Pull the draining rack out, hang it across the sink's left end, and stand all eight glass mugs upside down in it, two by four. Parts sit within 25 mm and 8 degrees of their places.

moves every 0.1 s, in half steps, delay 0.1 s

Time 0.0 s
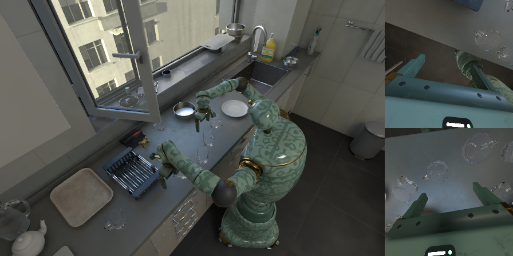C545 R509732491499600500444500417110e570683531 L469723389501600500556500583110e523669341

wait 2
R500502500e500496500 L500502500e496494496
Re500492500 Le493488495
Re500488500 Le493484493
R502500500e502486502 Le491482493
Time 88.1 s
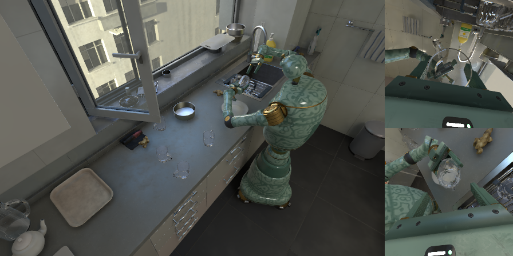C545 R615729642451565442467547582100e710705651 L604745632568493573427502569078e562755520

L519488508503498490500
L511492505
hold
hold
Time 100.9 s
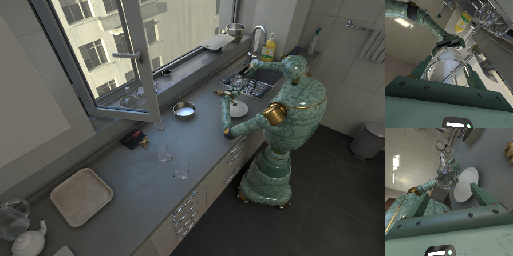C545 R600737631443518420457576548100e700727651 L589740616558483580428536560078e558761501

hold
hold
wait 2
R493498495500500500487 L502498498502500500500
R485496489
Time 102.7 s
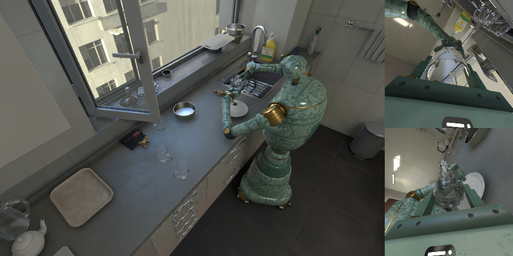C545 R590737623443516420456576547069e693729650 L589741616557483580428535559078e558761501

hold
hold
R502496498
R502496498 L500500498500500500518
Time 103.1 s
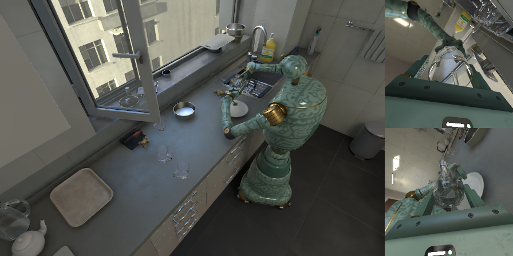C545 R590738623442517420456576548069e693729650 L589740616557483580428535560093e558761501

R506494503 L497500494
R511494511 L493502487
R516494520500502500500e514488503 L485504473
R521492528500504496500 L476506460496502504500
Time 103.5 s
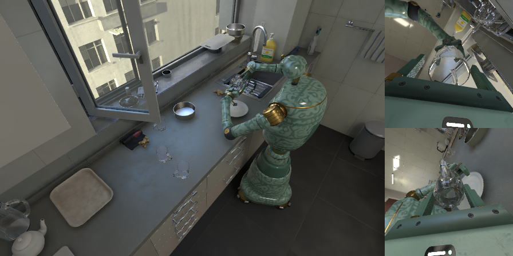C545 R592737625442517420456576548069e695728651 L588741614557483580428535559110e558762498

R521492530501508492500 L466506443491504513500
R519496528501512488500 L459508428486506520500
R516498522500518482500 L455510416481508528500
R514500519502522478500 L452510406475510535500
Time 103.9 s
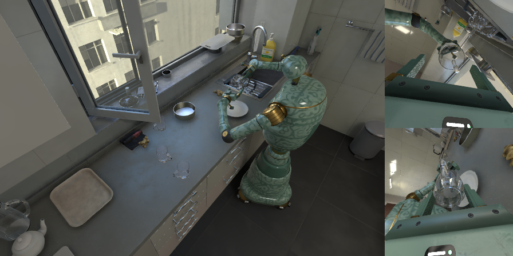C545 R596737631438523425467579552069e701724651 L579743601561496579426532559110e549752483

R514502517502522476500 L452510402474510537500
R514504517502522476500 L450510401474510539500
R514504519502522476500 L448512401474510539500
R514502519502524476500 L448510399472512537500
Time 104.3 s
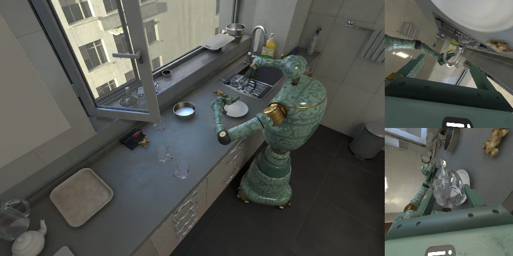C545 R599738636431537437492582556069e708719651 L568745579563529572422521559110e542735466

R514502519501524474500 L448510399472512537500
R514502519501522474500 L446510399472510539500
R514504519502522476500 L446510399472510539500
R516504518502524476500 L443508397472512537500
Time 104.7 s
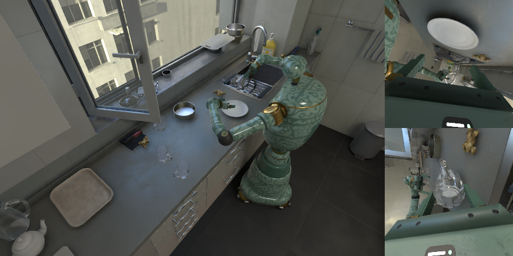C545 R602739640430552451519580556069e711714651 L556748557554560559422511561110e543722453

R516502518502524476500 L443508397472512537500
R516502518502524476500 L443508397472510539500
R518502518501524474500 L443508397472510539500
R518500516501522474500 L441506395472510537500
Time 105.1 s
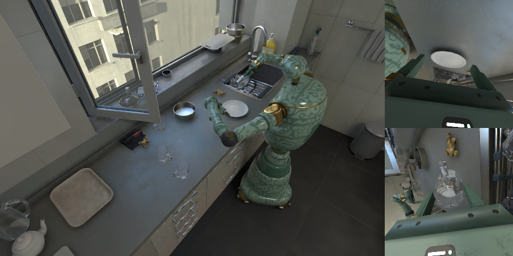C545 R605740644434566465545573551069e713710650 L544750535537584540425502566110e547714443

R516502517502522476500 L439504396472510537500
R516502518504524476500 L439504396470512539500
R518502518503524474500 L441504397470512539500
R520500516501522474500 L441502397472510539500
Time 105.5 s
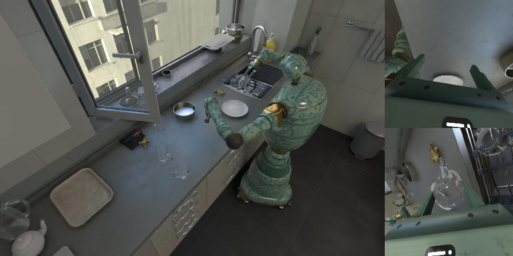C545 R609741649443579477567561542069e711706651 L530751512513597519431495572110e552709435

R520502516502522476500 L439502396472510539500
R520502518502522476500e486474501 L439500396472510539500
R520500516501524474500e478476502 L439498396472510539500
R520498516503524474500e478482502 L437498396472510539500
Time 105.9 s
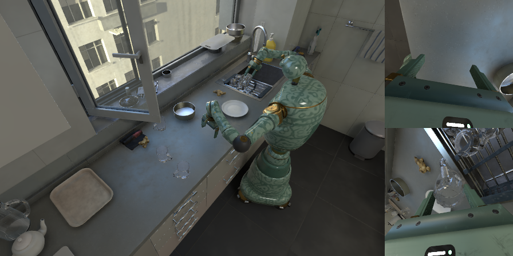C545 R613742653457589487584545529069e708701651 L517751490485599499439491579110e561705426

R518500516504522476500e478480500 L439498398472508539500
R520500516502522476500e476480500 L439496398472508539500e547480467
R522500516502524476500 L439494398472510539500e547488469
R520500516503524474500 L439494398472510539500e546492473
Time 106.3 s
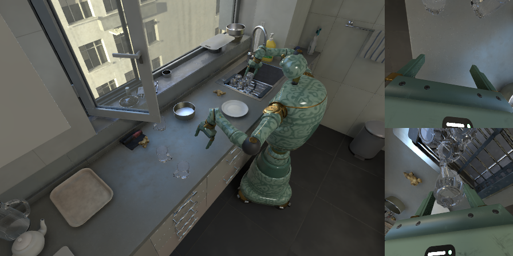C545 R618743656474596495596526513069e703697652 L503751467457588481447492584110e571701418

R518498514503522474500 L440492400472510539500e548488473
R519502512502520476500 L442494401472510537500e542492478
R517510512502518480500 L446496407474510537500
R513518511502514484500 L453500416475508533500
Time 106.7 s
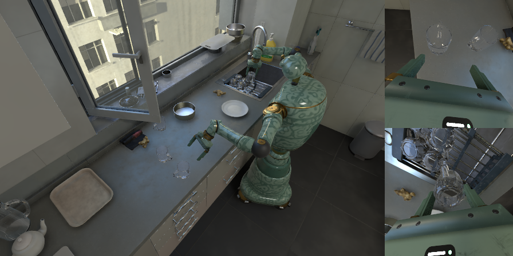C545 R622744660493600499600507496069e697694652 L490750446432567469455496589110e580699414

R509522505501510490500 L466508437480506524500
R504522502 L476516460488506517500
R502514500500502498500 L488516479
R502506500 L497512492498500504500
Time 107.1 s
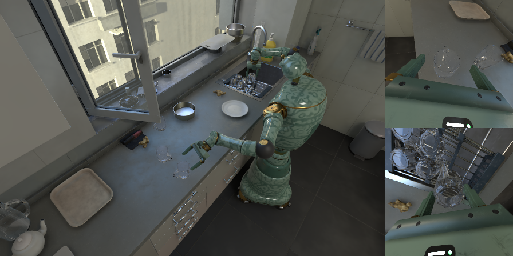C545 R623749661499600500599501490069e696695652 L483752434421551465460500591110e582699413

hold
hold
hold
R500498498500498500500 L496502498500502500500
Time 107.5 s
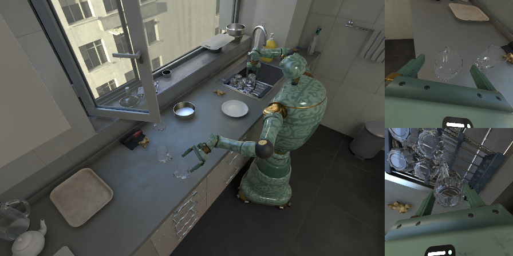C545 R623749661500600500599500490069e695695652 L483753434421550465459499591110e581699413

R500502498 L492506499
R500514498 L485512495500502500500
R500524500500498500500 L479518494500504500500
R500536500 L479526492
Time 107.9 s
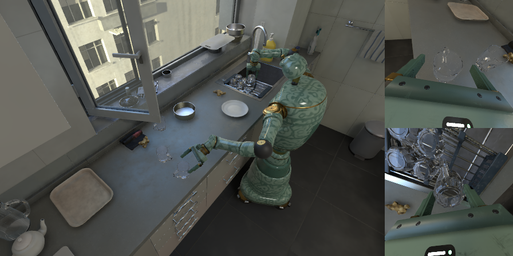C545 R623753661500600500600500491069e695697652 L479756433420550467462500592110e579700414

R500544500 L479530492500502500488
R502548498 L479530492
R502548500 L481526492
R500546500 L487522491
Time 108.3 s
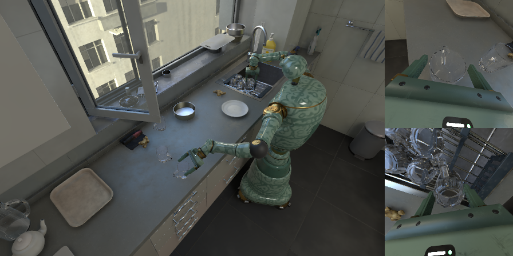C545 R623764661500600500600500491069e695702653 L474763431420550468462500593098e575702416

R498542500500500500500 L489518495
R496536500 L492512497
R494530501500498500500 L496508496500500500460
R492524501 L500504496500500500460
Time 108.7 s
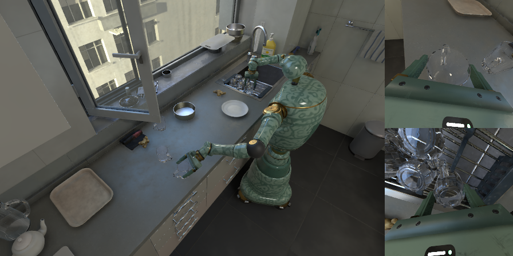C545 R622773661500600500600500492069e693706653 L472766430420550468462500593097e572703417

R492518499500498500500 L500502498500500500460
R494514499 L500502500500500500490
R496512500 L500502500500500500490
R496506500 L500502500500500498490
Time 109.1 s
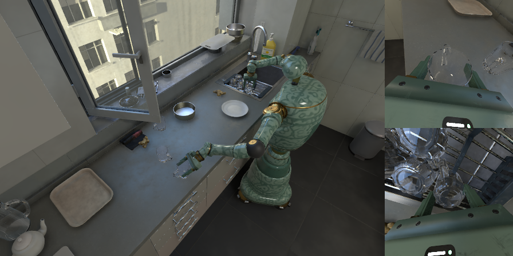C545 R621777662500600499600500493069e691708653 L472766430420550468462500593078e572703417

R498502500
hold
L500502500500500500500
hold
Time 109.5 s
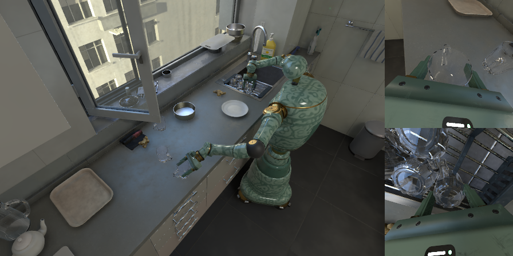C545 R620777662500600499600500493069e691708653 L472766430420550467462500593079e572703417

hold
R500498500
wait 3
R500500500500500500510
R500500500500500500508
hold
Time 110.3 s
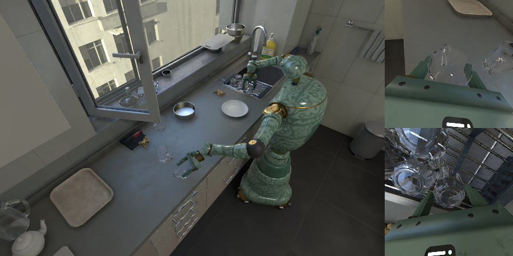C545 R620777662500600499600500493077e691708653 L472766430420550467462500593079e572703417

hold
L500500500
R500494498 L500492500
R500486498 L500482500
R500470500 L502458500
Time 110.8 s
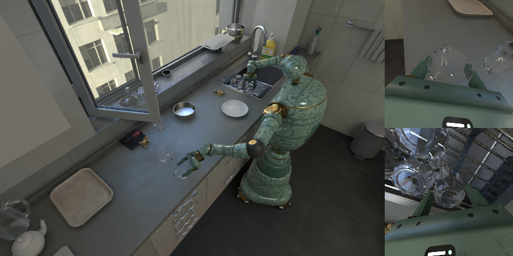C545 R620776661500600499600500493077e691708653 L472765430420551467462500593079e573703417

R500456500500500500523 L502438500
R495446492498500502500 L505428506502500500500
R486442481494500505500 L508428515506500497500
R472446463489502507500 L516442535511502493500
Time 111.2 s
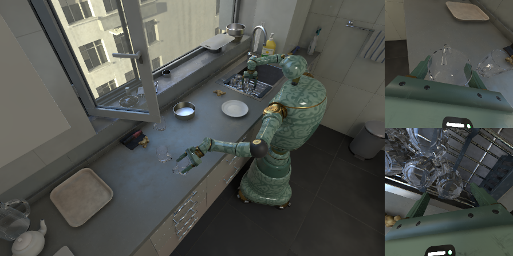C545 R619767660499600498600501493100e691703653 L473752431421552468462499593079e577700415

R458454446483502512500 L524458558521504488500
R449462437480502516500 L532476581528504481500
R445468433478504518500 L540488598536504478500e494504503
R445468429478504518500 L545494606538504476500e488508505
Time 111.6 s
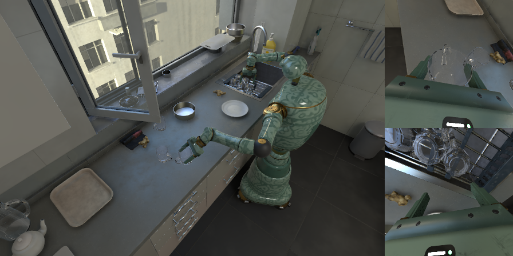C545 R609757648489598485599510490100e687703653 L479745446427566480464487592079e578699415

R444466427478502518500 L547494608540506476500e485508508
R444468427478502518500 L547494610540506476500e481508510
R445468429478504520500 L547494610540506474500e477508512
R443466429476504521500 L547494612540506474500e473510515
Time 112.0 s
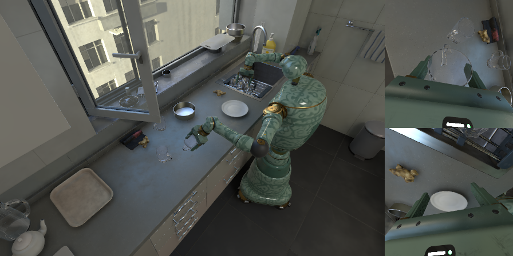C545 R597750632475592470597521486100e682706652 L489744469441580504463468587079e574700417

R443464429476502519500 L547492610540504474500e473510515
R443466429478502518500 L547490610542504474500e474508517
R445466429478504520500 L547490610540506474500e474510517
R445464429478504520500 L549488610540506476500e472514519
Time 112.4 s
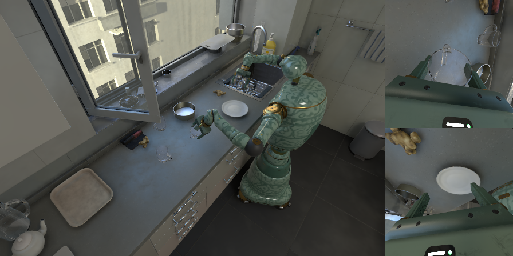C545 R584742616462581455593532479100e675711651 L500743493458585531457451576079e568702420

R445464429476504519500 L549486610540504476500
R445464429476504519500 L549486608542504474500
R445464431478502520500 L549486608542506474500
R443464431478502520500 L549486610540506474500
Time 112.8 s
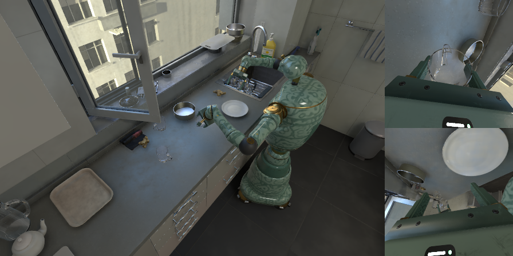C545 R571734600451566443587540470100e666716648 L511740517476578557450439562079e562705425

R445464431478504518500 L549484608540506474500
R445464431478504518500 L547482606542506474500
R445462431478504520500 L547482606540504474500
R447468435480504518500 L546482600536504476500
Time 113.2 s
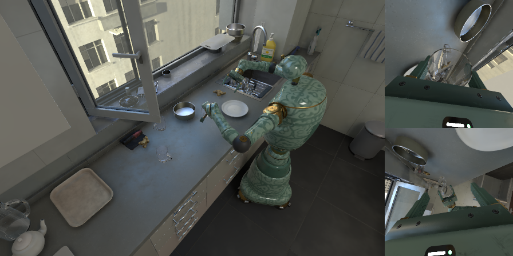C545 R559726585442548435580545462100e655722642 L521737540493561579440434545079e554709432

R452478441483504514500 L545482590532504479500
R461490450489502511500 L537486569522502484500
R470498463495502507500 L527488546515502490500
R482502478 L519490524
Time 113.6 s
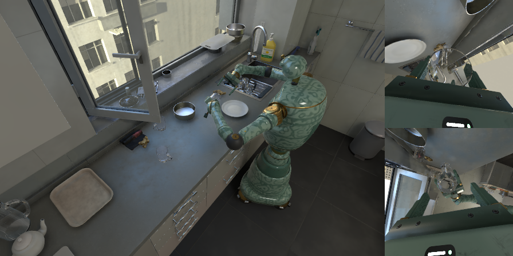C545 R549722573437535431575548455100e647726636 L529734558502545589432435534079e549713439

R491502489498500502500 L511494509
hold
hold
L500498500502500498500
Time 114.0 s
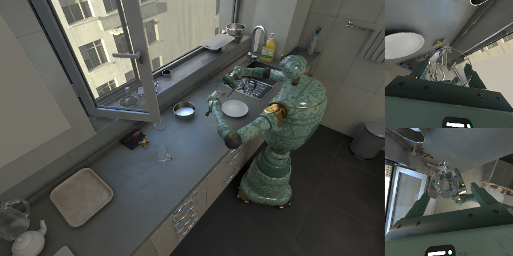C545 R546722570436534431575548454100e646726634 L531733560503543590431435533079e549713440

hold
hold
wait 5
R496500496500500500487
R489500491
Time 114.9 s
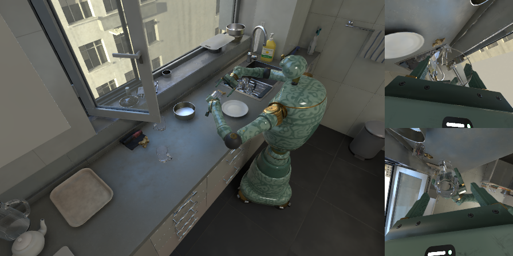C545 R546722570436534431575548454100e645726634 L531733560503543590431436533079e549713440

R480500482500502498500
R474502477
R473506475
R477510476
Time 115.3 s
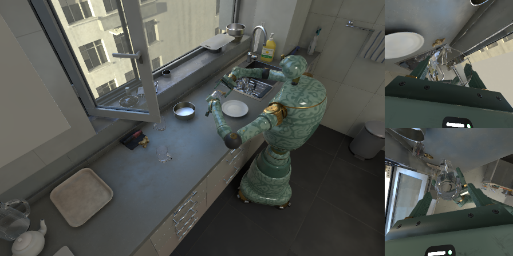C545 R541723566436534431575548454087e640726630 L531733560503543590431436533079e549713440

R484508482
R491506487500500500460
R497502494500500500460
R500500498500500500460
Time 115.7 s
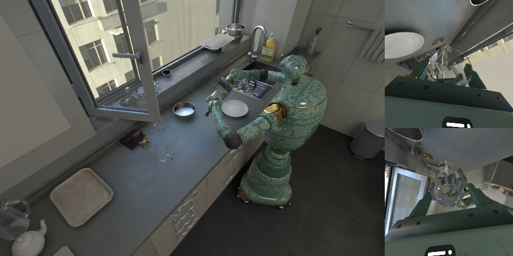C545 R538725563436534431575548454069e638726627 L531733560503543590431436533079e549713440

R502498498500500500490
R502498498500500500490 L502498500500500500514
R502498498500500500490
hold
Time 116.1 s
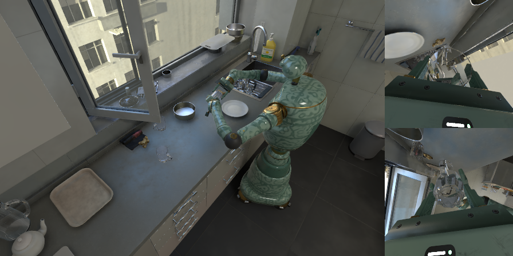C545 R538725563436535431575547454069e638726627 L531733560503543590431436533093e549713440

hold
R502496502 L502500500500500500518
R507494505 L497502494
R513492511 L491504489
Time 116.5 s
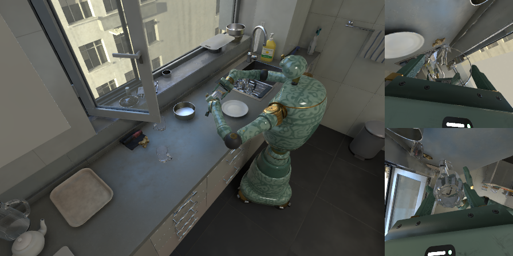C545 R538725563436535431575547454069e638726628 L531733559503543590431436533110e549713440

R522490522500502500500 L484508478498500502500
R531488533500504498500 L474510466496500504500
R543490548501508492500 L463510453491502511500
R553498563502514484500 L456512440484504518500
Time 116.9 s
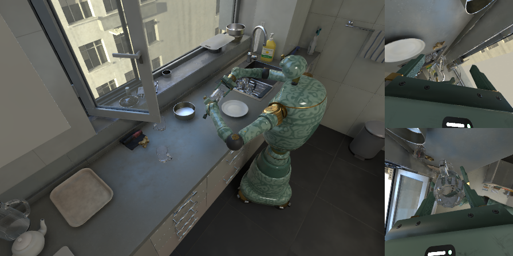C545 R545723571435537434575545451069e645724634 L524735552502546589434434536110e551712436

R562506574502520478500 L453512428476504523500
R567512582501526474500 L448508421473506527500
R569514586503528472500 L446506419469506531500
R571516585503526470500e576462541 L446508419469506531500
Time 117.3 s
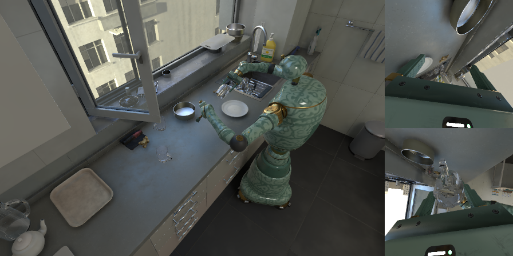C545 R559726588432552448572532438069e660718645 L513738536495562578449431552110e555708432

R571516585503528470500 L443508417469506531500
R571516585503528470500 L443506415467506531500
R573516587503528470500 L443504417467506531500
R573516587503528472500 L441504417469506531500
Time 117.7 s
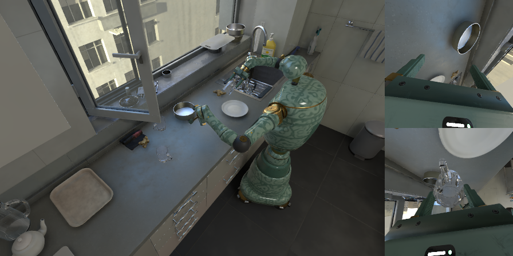C545 R574730607437568463563518424069e676711651 L500739517482576562469436570110e558706429

R573516587503528472500 L441504415469506531500
R573516585503528470500 L443504415469506531500
R575514587505528469500 L443502415469504531500
R575514587505528469500 L441502417467504531500
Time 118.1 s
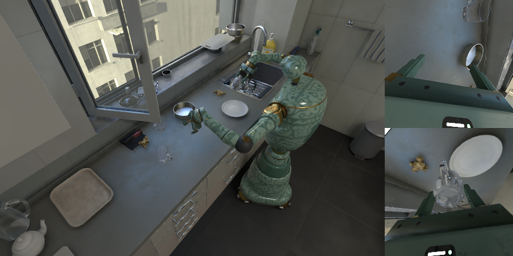C545 R591734626447582478548507413069e689706653 L487740499465582545487448585110e560705426

R575514587503528470500 L441502417467506531500e507502491
R575514587503530470500e540476498 L441502415469506531500e509502489
R575512585503530470500e536476496 L441500415469506531500e511500491
R577510585503528470500e532482497 L441498417469506533500
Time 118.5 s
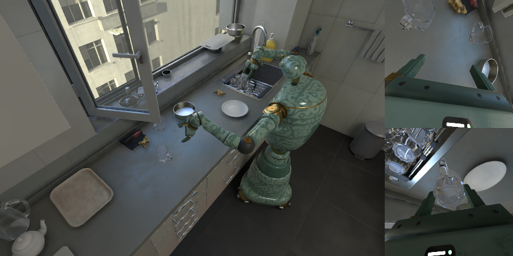C545 R607737645464593489529500404069e698701653 L473741480448581527502469595110e562705425

R577514585505528469500e526484495 L442500419469506533500
R577512585505528469500e518486496 L442498421469504531500
R577510583503528470500e514482497 L441502436473504527500
R574514579503528472500 L441508456478504522500
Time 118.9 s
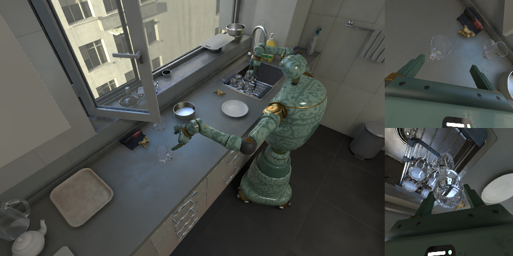C545 R624741664485599497507498400069e703698652 L460741464431572513511492599110e563705424

R561518570504524476500 L442518482487502515500
R550526553502518480500 L450526501493502509500
R531528533503510488500 L467528509
R518524516501506494500 L481526510
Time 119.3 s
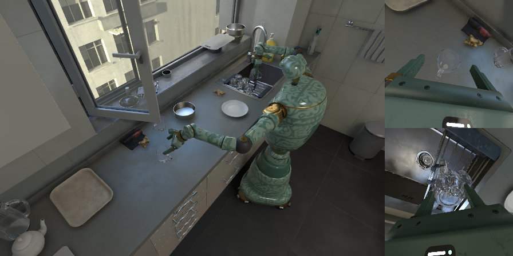C545 R635746676499600500494500400069e704698652 L450746462427567509513500599110e558708429

R509514505 L493518507
R502506500 L498510502
hold
L500502500
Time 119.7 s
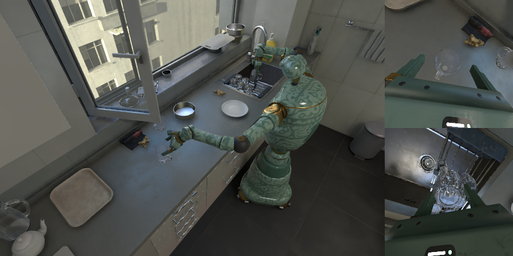C545 R636749677500600500492500400069e704699652 L449749463426567509513500599110e556709430

hold
hold
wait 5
R500500498 L498502500
R502504496500500498500 L496508502
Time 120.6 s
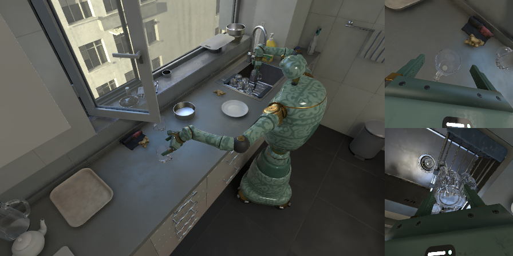C545 R635749677500600500492500400069e704699652 L448749463426567510513500599110e556709430

R502512496 L492516503500498500500
R502522496 L486524501
R504534498 L482530502
R504542498 L482534504
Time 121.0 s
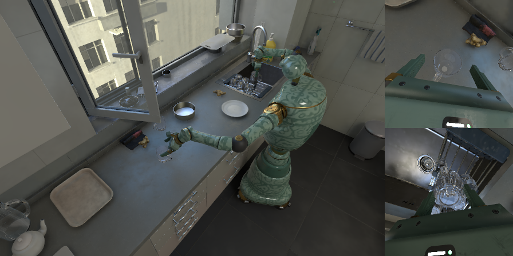C545 R636755676500600500492500400069e704701652 L445755464426567509512500599110e554711433

R502548498500502500500 L484534502
R502548498 L484532500498500502488
R502546500 L484526502
R502542502 L488522501
